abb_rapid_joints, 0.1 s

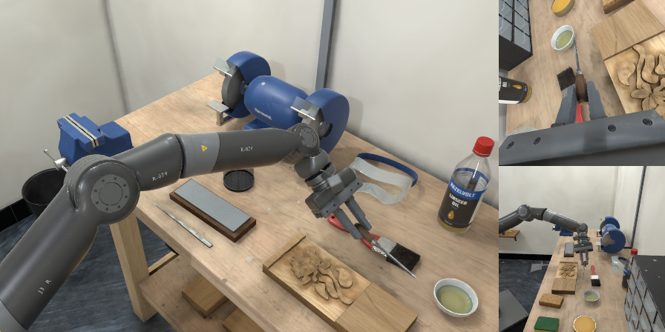R joints 34 58 -33 54 -22 62 -75, 452 -700 94, -45 -60 -66, -62 74 -25, 19. Camera -214 -467 847, 76 0 -66, 0 -100 0
MoveAbsJ [34.5,58.0,-32.6,53.8,-22.4,61.8,-74.7], vmax, fine, tool0;
g_MoveTo 19.5;

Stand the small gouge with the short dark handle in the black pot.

MoveAbsJ [29.0,52.9,-35.4,57.0,-17.1,59.7,-62.0], vmax, fine, tool0;
g_MoveTo 0.0;
